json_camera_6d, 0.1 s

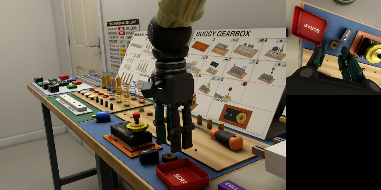R 68 95 635, 6 97 24, -50 -18 85, 42. Camera 291, -6 -97 -24
{"arm": {"position": [0.068, 0.095, 0.635], "rotation": [-0.863, 0.175, -0.475, -0.502, -0.177, 0.847], "gripper": 0.042}}

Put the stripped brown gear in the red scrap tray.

{"arm": {"position": [0.070, 0.111, 0.640], "rotation": [-0.861, 0.175, -0.477, -0.504, -0.177, 0.845], "gripper": 0.042}}
